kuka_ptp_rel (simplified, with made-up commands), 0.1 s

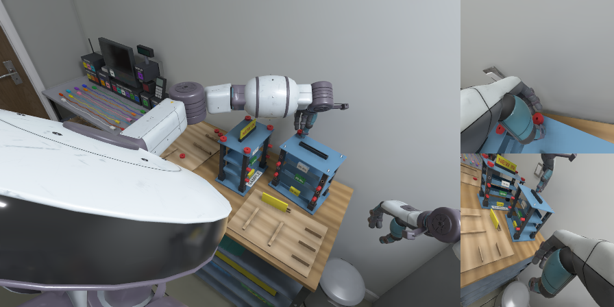R joints 119 59 -111 101 99 -40 -9, 732 -244 197, 1 0 -100, 67 74 1, 31, tips 22 32 153, 33 84 154, 9 83 154. L joints 106 29 -84 76 50 -96 92, 903 193 272, 1 -2 -100, -65 -76 1, 35, tips 21 -30 154, 34 -85 155, 9 -85 155. Torso joints 514. Base. Camera 68 -180 890, 54 51 -67, 72 -69 5

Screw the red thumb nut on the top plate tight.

R: GRIP(30.7)
L: PTP_REL {A1 0.50, A2 -3.07, A3 -0.64, A4 -5.28, A5 1.68, A6 -4.55, A7 7.64}
